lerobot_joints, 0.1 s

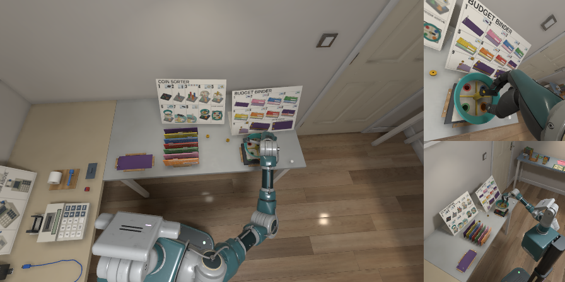R joints 46 33 -22 85 31 -79 18, 682 -263 188, 7 -1 -100, 100 -4 7, 35, tips 15 22 125, 24 72 126, 6 72 125, -10 40 66, -21 39 59. Torso joints 710. Base. Camera 142 -146 1151, 43 13 -89, 32 -95 1
{"j1.pos": 45.7, "j2.pos": 32.9, "j3.pos": -22.4, "j4.pos": 85.0, "j5.pos": 31.0, "j6.pos": -78.7, "j7.pos": 17.7, "grip.pos": 37, "thumb_x.pos": 14.8, "thumb_y.pos": 21.8, "thumb_z.pos": 124.8, "index_x.pos": 23.7, "index_y.pos": 72.0, "index_z.pos": 125.6, "middle_x.pos": 6.2, "middle_y.pos": 72.1, "middle_z.pos": 125.4, "ring_x.pos": -9.9, "ring_y.pos": 40.1, "ring_z.pos": 65.9, "little_x.pos": -21.2, "little_y.pos": 39.1, "little_z.pos": 59.4, "t1.pos": 710.4, "forward.pos": 0.0, "left.pos": 0.0, "turn_left.pos": 0.0}

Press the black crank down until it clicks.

{"j1.pos": 44.7, "j2.pos": 34.6, "j3.pos": -21.4, "j4.pos": 83.9, "j5.pos": 38.7, "j6.pos": -75.3, "j7.pos": 8.0, "grip.pos": 38, "thumb_x.pos": 15.1, "thumb_y.pos": 21.1, "thumb_z.pos": 124.9, "index_x.pos": 24.2, "index_y.pos": 72.5, "index_z.pos": 126.0, "middle_x.pos": 6.2, "middle_y.pos": 72.3, "middle_z.pos": 125.5, "ring_x.pos": -9.9, "ring_y.pos": 40.0, "ring_z.pos": 65.9, "little_x.pos": -21.3, "little_y.pos": 39.7, "little_z.pos": 59.3, "t1.pos": 710.4, "forward.pos": 0.1, "left.pos": 0.1, "turn_left.pos": 0.0}
